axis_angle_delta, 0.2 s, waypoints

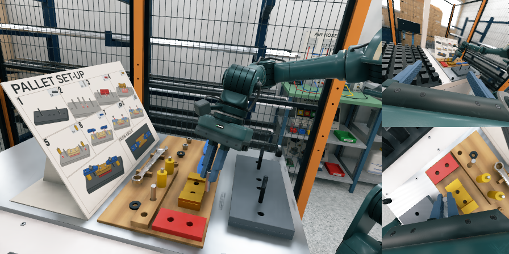R 487 -289 93, 32 13 -94, 41 -91 2, 10. L 439 278 287, 31 -95 -7, -95 -31 3, 110. Base. Camera 751 78 376, -46 -81 -37, -88 46 8

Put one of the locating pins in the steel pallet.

right position: -6.2 0.7 -0.1; rotation: 0.07 0.04 1.00 6.5; gripper: 0.6
